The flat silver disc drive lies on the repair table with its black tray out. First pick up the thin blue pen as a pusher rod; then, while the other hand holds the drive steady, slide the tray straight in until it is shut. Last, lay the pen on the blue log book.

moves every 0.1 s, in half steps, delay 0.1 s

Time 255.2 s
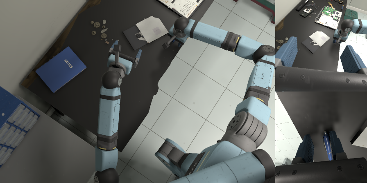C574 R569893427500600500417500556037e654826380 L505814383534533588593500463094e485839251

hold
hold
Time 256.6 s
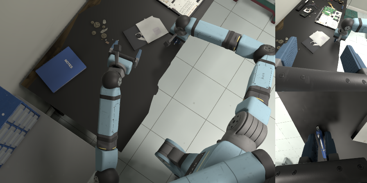C574 R571893431500600500417500556019e655825381 L505814383534533588593500463094e485839251

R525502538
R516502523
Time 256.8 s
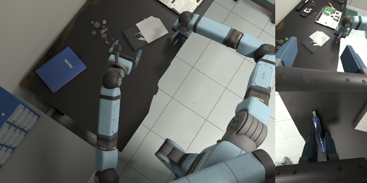C574 R574893436500600500417500556019e655824381 L505814383534533588593500463094e485839251

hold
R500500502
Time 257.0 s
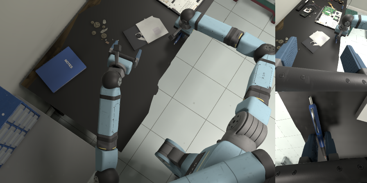C574 R576893439500600500417500556019e655824381 L505814383534533588593500463094e485839251

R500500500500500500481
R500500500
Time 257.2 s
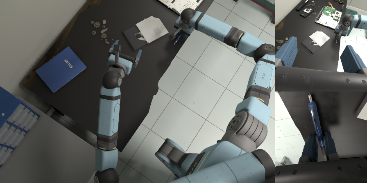C574 R577893439500600500417500556019e655824381 L505814383534533588593500463094e485839251

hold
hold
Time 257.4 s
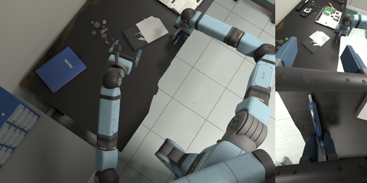C574 R577893439500600500417500556009e655824381 L505814383534533588593500463094e485839251

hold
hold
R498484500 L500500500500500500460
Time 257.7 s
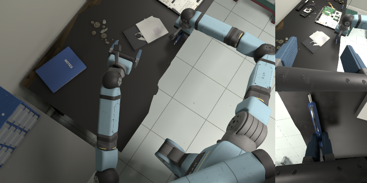C574 R577893439500600500417500556009e655824381 L505814383534533588593500463094e485839251

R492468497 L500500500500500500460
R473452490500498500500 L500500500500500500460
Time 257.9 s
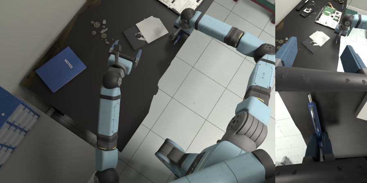C574 R576892439500600500417500556009e655823381 L505814383534533588593500463091e485839251

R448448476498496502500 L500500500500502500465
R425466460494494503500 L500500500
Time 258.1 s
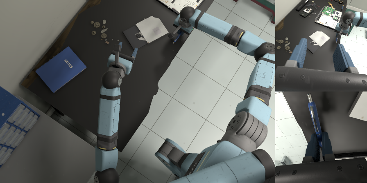C574 R574887438500600500417500555009e654822382 L505814383534533588593500463054e485839251

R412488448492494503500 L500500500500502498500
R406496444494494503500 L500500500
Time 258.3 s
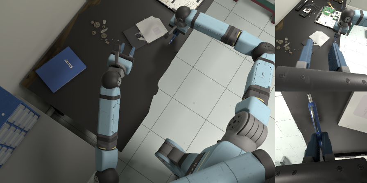C574 R566882434499600498415500553009e651824383 L505814383535533588593500463034e485839251

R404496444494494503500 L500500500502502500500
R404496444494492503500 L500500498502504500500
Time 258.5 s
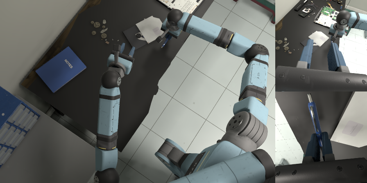C574 R555882428498600495414500551009e645829383 L505814383536533587592499462034e485839251

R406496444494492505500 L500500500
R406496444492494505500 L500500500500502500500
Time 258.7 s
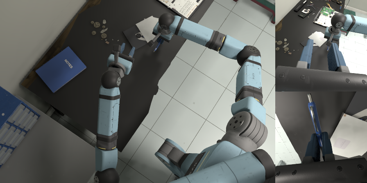C574 R545881422497600493413501549009e637834383 L505814383537532587592500461034e485839251

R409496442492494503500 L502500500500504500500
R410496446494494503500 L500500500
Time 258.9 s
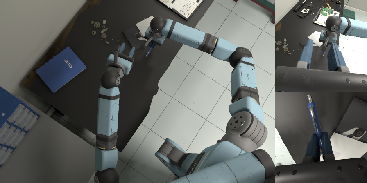C574 R534881415495599490411500547009e629838382 L505814383538532587592500460034e485839251

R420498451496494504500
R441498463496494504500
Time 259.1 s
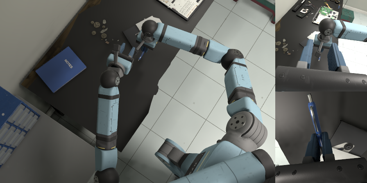C574 R524881409494599487410500544009e621842382 L505814383539532586591500459034e485839251

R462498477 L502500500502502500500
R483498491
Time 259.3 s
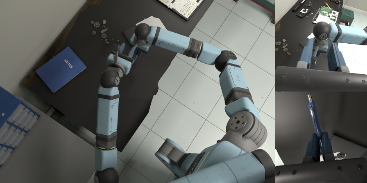C574 R517880405493599485409500542009e615844381 L505814383539532586591500459034e485839251

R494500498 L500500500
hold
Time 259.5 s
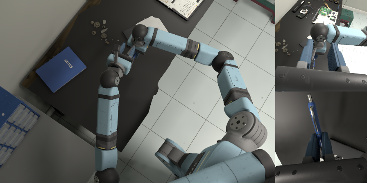C574 R515880404493599485409500542009e613844380 L505814383540531586591500458034e485839251

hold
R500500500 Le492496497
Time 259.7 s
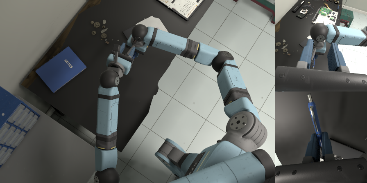C574 R515880404493599485409500542009e613844380 L505814383540531586591500458034e485839251

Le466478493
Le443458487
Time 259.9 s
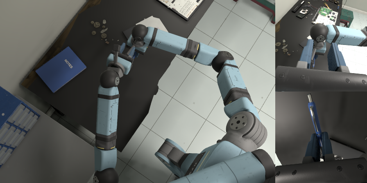C574 R515880404493599485409500542009e613844380 L506814383540531586591500458034e484838251

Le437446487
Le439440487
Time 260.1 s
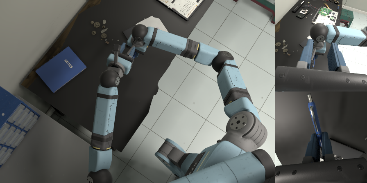C574 R515880404493599485409500542009e613844380 L506814383540531586591500458034e478834250

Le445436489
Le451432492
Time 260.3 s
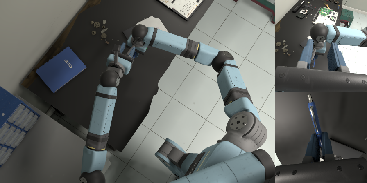C574 R515880404493599485409500542009e613844380 L506814383540531586591500458034e472827248

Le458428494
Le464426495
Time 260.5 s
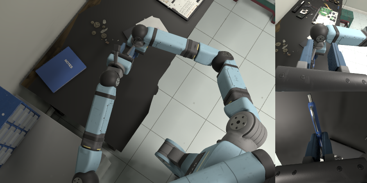C574 R515880404493599485409500542009e613844380 L505814383540531586591500458034e466820247

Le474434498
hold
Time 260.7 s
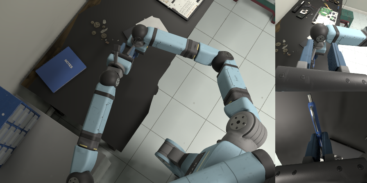C574 R515880404493599485409500542009e613844380 L505814383540531586591500458034e462812247

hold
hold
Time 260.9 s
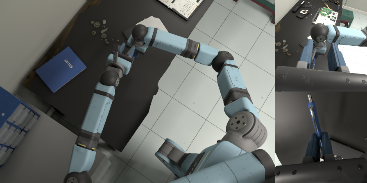C574 R515880404493599485409500542009e613844380 L505814383540531586591500458034e461807247

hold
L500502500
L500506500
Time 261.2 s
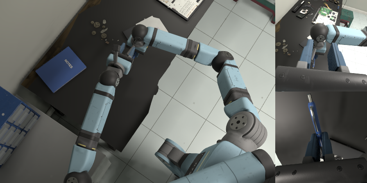C574 R515880404493599485409500542009e613844380 L505814383540531586591500458034e461808247

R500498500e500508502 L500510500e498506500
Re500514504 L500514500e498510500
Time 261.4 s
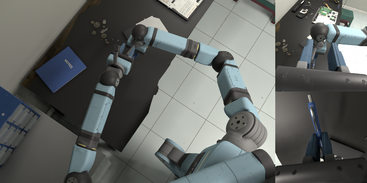C574 R515880404493599485409500542009e613844380 L505815383540531586591500458034e461808247

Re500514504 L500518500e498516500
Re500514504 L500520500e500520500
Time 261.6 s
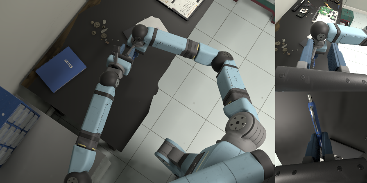C574 R515880404493599485409500542009e613846381 L505817383540531586591500458034e461809247

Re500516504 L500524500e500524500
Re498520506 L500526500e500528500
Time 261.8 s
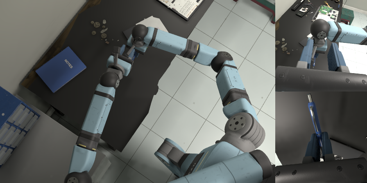C574 R515880404493599485409500542009e613847381 L505819383540531586591500458034e461811247

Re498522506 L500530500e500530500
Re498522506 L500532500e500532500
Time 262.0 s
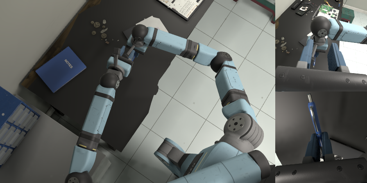C574 R515880404493599485409500542009e613850382 L505822383540531586591500458034e461814247

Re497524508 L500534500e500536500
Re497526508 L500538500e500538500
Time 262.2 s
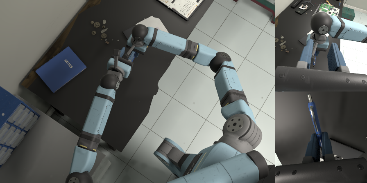C574 R515880404493599485409500542009e613852383 L505826383540531586591500458034e461818247

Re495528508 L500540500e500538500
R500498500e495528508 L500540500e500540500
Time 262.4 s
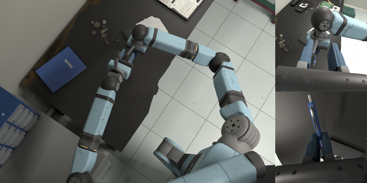C574 R515880404493599485409500542009e612855383 L505830383540531586591500458034e461822247

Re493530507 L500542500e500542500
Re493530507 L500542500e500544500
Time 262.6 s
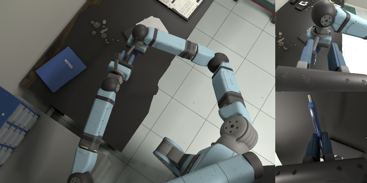C574 R515880404493599485409500542009e612858384 L505835383540531586591500458034e460827247

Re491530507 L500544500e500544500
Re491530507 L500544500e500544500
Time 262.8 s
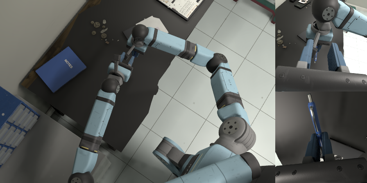C574 R515880404493599485409500542009e611861385 L505840383540531586591500458034e461832247

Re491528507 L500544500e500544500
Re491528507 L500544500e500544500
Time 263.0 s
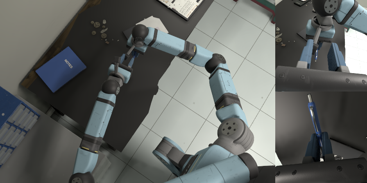C574 R515880404493599485409500542009e610865386 L505845383540531586591500458034e461837247

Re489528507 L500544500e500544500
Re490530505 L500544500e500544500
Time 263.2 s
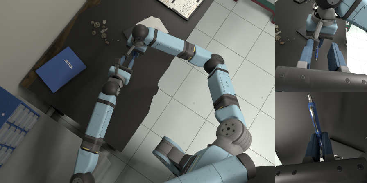C574 R515880404493599485409500542009e609868387 L505850383540531586591500458034e461842247

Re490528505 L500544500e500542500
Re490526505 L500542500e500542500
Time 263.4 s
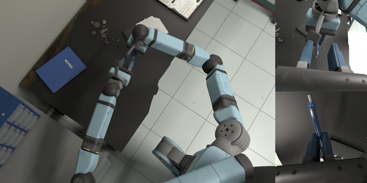C574 R515880404493599485409500542009e608871387 L505855383540531586591500458034e461847247

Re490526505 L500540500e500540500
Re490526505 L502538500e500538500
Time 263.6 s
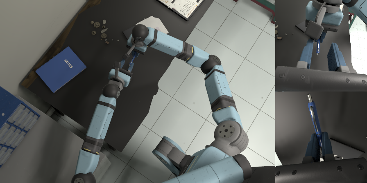C574 R515880404493599485409500542009e607874388 L505859383540531586591500458034e461851247

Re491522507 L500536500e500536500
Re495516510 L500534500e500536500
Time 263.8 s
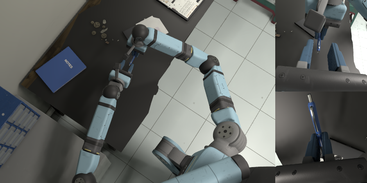C574 R515880404493599485409500542009e606877389 L506864383540531586591500458034e461855247

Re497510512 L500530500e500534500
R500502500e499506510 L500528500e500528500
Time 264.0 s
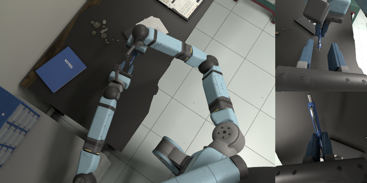C574 R515880404493599485409500542009e605879390 L505867383540531586591500458034e461859247

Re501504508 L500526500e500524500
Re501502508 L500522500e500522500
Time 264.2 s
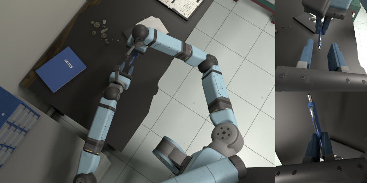C574 R515880404493599485409500542009e605880391 L505870383540531586591500458034e461863247

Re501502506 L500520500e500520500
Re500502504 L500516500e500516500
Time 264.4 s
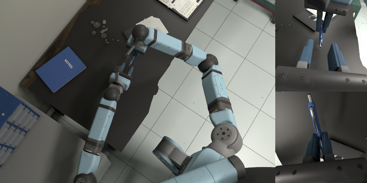C574 R515880404493599485409500542009e605880392 L505873383540531586591500458034e461865247

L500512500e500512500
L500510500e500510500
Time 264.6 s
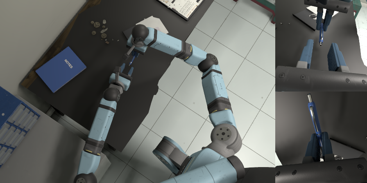C574 R515880404493599485409500542009e605880392 L505874383540531586591500458034e461867247

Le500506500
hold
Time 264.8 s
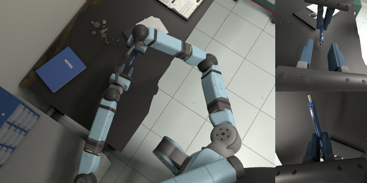C574 R515880404493599485409500542009e605881392 L505875383540531586591500458034e461868247

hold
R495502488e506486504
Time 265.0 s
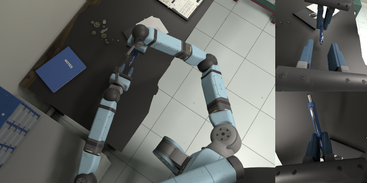C574 R515880404493599485409500542009e605881392 L505875383540531586591500458034e461868247

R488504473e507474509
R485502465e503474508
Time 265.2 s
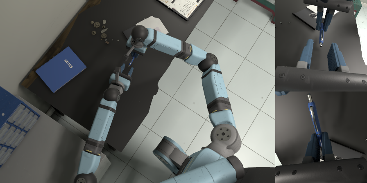C574 R514880402493599485409500542009e605880393 L505875383540531586591500458034e461868247

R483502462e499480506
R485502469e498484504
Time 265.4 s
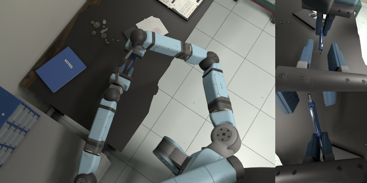C574 R512880397493599485409500542009e606877394 L505875383540531586591500458034e461868247

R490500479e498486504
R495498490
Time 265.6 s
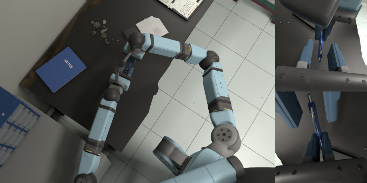C574 R511881394493599485409500542009e606875394 L505875383540531586591500458034e461868247

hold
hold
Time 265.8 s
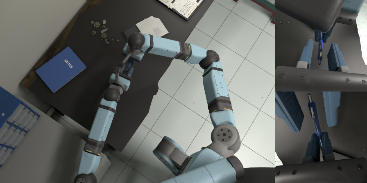C574 R510880394493599485409500542009e605874394 L505875383540531586591500458034e461868247

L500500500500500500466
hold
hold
